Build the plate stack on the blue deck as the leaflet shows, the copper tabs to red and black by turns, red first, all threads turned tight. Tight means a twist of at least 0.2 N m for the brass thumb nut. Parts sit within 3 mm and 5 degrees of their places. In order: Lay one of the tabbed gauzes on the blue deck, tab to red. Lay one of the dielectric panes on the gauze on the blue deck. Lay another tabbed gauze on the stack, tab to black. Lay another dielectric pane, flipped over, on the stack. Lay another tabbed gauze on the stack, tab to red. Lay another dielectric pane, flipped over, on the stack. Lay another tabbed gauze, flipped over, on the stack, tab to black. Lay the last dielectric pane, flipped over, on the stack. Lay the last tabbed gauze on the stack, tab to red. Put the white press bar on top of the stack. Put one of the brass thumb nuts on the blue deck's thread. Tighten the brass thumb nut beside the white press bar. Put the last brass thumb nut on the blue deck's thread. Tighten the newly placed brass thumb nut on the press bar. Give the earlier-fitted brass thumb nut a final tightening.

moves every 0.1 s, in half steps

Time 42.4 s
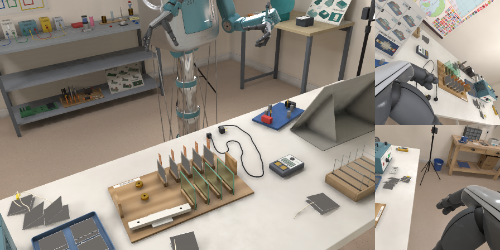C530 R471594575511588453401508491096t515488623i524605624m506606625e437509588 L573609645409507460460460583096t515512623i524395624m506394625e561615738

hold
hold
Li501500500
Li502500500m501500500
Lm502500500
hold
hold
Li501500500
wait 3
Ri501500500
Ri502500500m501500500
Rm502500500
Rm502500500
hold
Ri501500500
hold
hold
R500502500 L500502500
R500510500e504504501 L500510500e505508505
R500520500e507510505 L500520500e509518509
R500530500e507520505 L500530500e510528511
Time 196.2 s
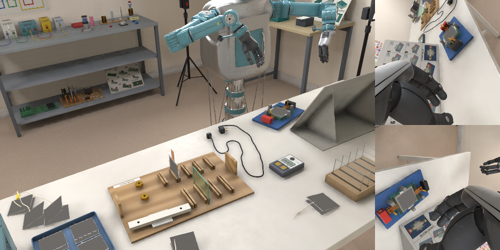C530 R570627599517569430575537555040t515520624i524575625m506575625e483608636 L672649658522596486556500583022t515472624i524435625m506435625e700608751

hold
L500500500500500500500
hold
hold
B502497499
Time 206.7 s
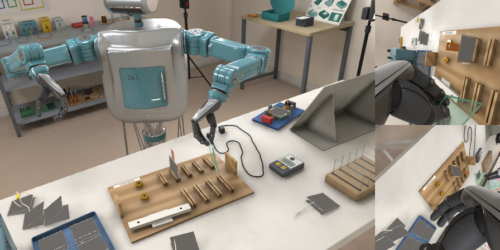C530 R375627499479569431592538509040t515520624i524575625m506575625e319608576 L512648479518583448598486511000t516460624i524447625m507447625e565609564

L541474532481526483500
L542476534481526483500
L544478536481528483500
L544480536481528483500
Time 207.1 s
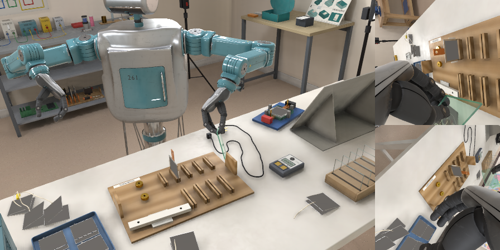C530 R375627499479569431592538509040t515520624i524575625m506575625e319608576 L521642486515572433596474494000t516460624i524447625m507447625e572607575

L544484536481528483500
L546488535481528485500
L546492535481526485500
L541500532483524484500
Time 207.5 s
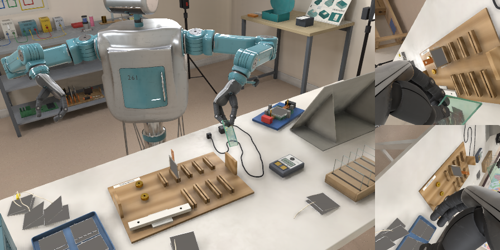C530 R375627499479569431592538509040t515520624i524575625m506575625e319608576 L529639492509562422591463481000t516460624i524447625m507447625e578606587

L534504525486522486500
L525508516489516492500
L516506510493508495500
L507504505497504496500
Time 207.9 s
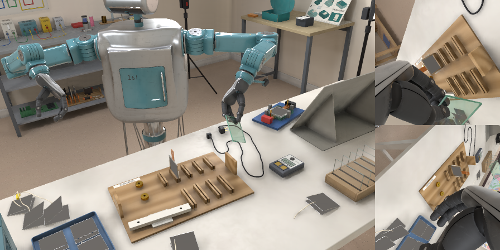C530 R375627499479569431592538509040t515520624i524575625m506575625e319608576 L536639497503553415584453473000t516460624i524447625m507447625e580605595

hold
Lt501484493i499507497m498509495
L500500500
B500499500
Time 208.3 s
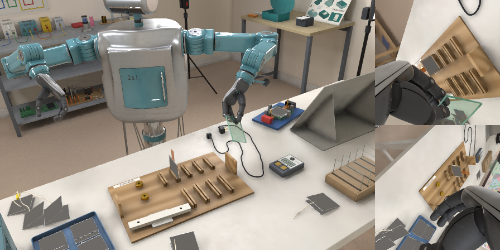C530 R375627499479569431592538509040t515520624i524575625m506575625e319608576 L536640497502553415583452473000t516460624i524448625m506447625e580605595

B501497506
B502493517
B503488529
B505483540
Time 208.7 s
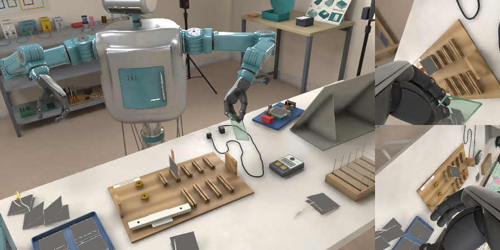C530 R377627496481569430592538513040t515520624i524575625m506575625e318608569 L538640500505553415584452476000t515460624i525448625m506447625e578605601

B506479550
B507475559
B508472566
B509471571
